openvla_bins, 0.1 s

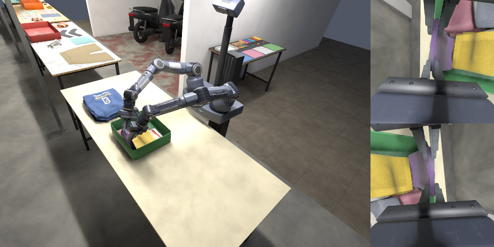R -385 38 1296, -20 97 12, -66 -5 -75, 12. L -334 84 1247, -58 66 48, 67 5 74, 9. Base. Camera 1045, 8 -76 -64

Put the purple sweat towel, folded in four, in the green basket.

131 129 132 128 128 128 18 131 128 132 128 128 129 10 128 128 128
